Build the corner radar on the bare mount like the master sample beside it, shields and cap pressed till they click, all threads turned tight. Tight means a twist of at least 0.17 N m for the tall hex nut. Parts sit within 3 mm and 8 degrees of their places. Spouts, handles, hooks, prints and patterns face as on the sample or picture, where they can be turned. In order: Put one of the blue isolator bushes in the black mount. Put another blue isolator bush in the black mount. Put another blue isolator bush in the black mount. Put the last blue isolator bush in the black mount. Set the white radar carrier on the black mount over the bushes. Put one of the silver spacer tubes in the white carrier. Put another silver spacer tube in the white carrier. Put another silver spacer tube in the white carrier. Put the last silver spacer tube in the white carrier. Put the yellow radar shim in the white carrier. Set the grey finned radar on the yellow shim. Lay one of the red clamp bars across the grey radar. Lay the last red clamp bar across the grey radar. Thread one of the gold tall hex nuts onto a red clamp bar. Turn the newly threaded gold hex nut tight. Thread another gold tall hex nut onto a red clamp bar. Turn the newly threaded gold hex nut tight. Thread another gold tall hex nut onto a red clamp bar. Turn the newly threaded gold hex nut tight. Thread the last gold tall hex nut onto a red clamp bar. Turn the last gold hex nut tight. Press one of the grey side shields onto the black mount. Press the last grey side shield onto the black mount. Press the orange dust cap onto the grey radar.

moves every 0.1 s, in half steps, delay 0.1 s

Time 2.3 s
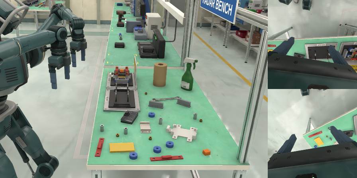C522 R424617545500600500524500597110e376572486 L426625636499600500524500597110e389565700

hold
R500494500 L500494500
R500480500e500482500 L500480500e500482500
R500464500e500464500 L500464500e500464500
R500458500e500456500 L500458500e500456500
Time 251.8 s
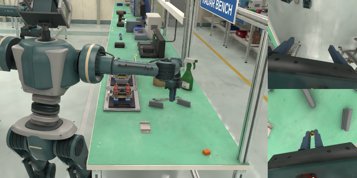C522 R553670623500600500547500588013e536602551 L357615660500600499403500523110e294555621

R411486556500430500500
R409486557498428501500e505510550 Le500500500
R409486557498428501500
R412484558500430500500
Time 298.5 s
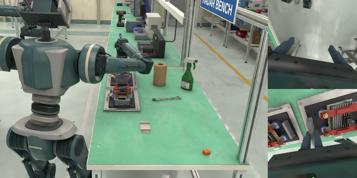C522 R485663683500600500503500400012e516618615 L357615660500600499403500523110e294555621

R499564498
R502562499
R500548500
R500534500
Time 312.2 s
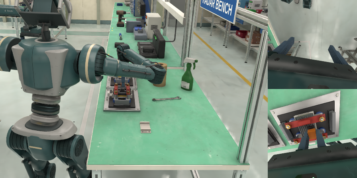C522 R487662652500600500504500400022e530621591 L357615660500600499403500523110e294555621

R500500500
hold
R500502500
R500508500501500502500
R500516500
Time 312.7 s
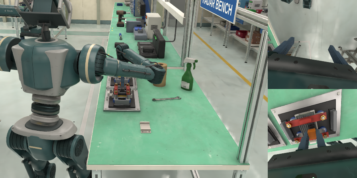C522 R487662652500600500504500400022e530621591 L357615660500600499403500523110e294555621

R500522500
R500524500498500501500
R500520500
R501514502
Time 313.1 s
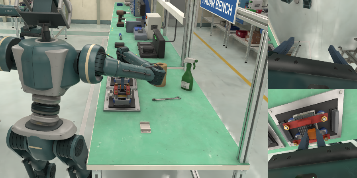C522 R487667652499600500504500400022e530622590 L357615660500600499403500523110e294555621

R500508500
hold
R500502500
hold
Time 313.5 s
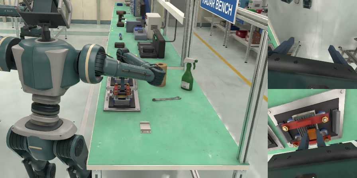C522 R487668652499600500504500400022e530623590 L357615660500600499403500523110e294555621

hold
R500506500
R500510500
R500508500
R501504502
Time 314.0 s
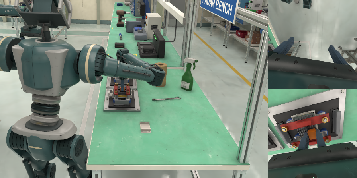C522 R487670652499600500504500400022e529623590 L357615660500600499403500523110e294555621

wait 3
R501504502
hold
hold
R501514502
R501522502
R501534502
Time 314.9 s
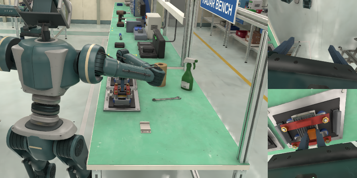C522 R486670652499600500504500400022e529623590 L357615660500600499403500523110e294555621

R501540502
R501542502
hold
R501532502
R501522502
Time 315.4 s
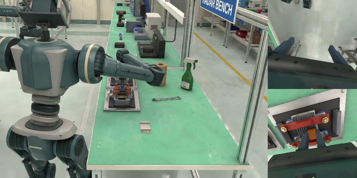C522 R486670652500600500504500400022e529623590 L357615659500600500403500523110e294555621

R501512502
R501502502
R501498502
hold
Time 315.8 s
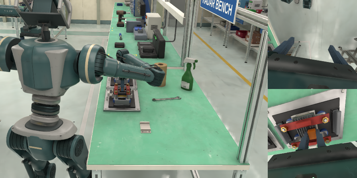C522 R486670652499600499504499400022e529624590 L357615660500600499403500523110e294555621

R501496502
hold
hold
R501496502503500501514
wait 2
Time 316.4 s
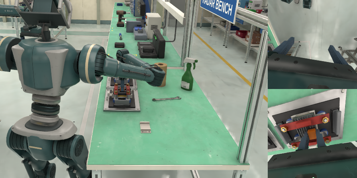C522 R487669653499600500504500400028e529623590 L357615660500600499403500523110e294555621

hold
R500498500
R500490500
R500472500
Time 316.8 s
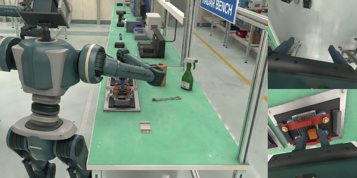C522 R487669653499600501504501400036e530623590 L357615660500600499403500523110e294555621

R499454498
R499444498
R500440500
R500448500e504468509
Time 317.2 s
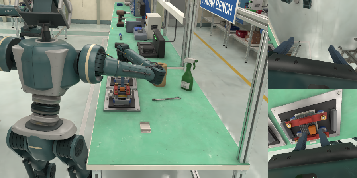C522 R487659652499600501504501400036e530619592 L357615660500600499403500523110e294555621

R500466500e503468507
R500482500e501480506
R500494500
hold
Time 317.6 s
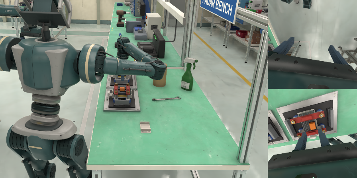C522 R486652653499600501504501400036e531615593 L357615660500600499403500523110e294555621

hold
hold
hold
hold
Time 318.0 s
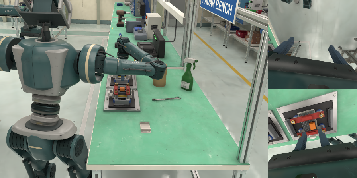C522 R487652653499600501504501400036e531615593 L357615660500600499403500523110e294555621

hold
hold
hold
hold
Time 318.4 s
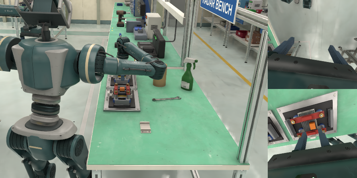C522 R487652653499600501504501400036e531615593 L357615660500600499403500523110e294555621

done
